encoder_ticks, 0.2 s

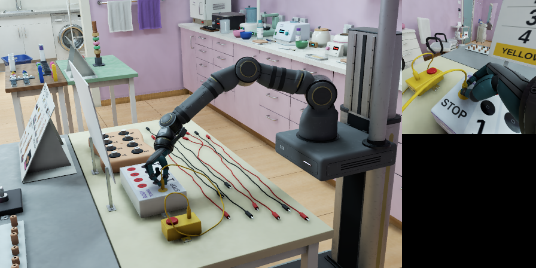R joints 28 66 26 64 45 40 -50, 649 37 844, -8 66 -75, 98 17 5, 0, tips 14 32 103, 14 50 105, 6 38 53. Torso joints 520. Base. Camera 988 1277 1456, -34 -88 -34, -93 37 -4
2363,2799,2348,2777,2562,2504,1483,0,14,32,103,14,50,105,6,38,53,520,0,0,2048

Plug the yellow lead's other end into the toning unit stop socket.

2362,2817,2349,2771,2562,2498,1473,1,15,56,92,18,25,93,6,38,53,520,0,0,2048
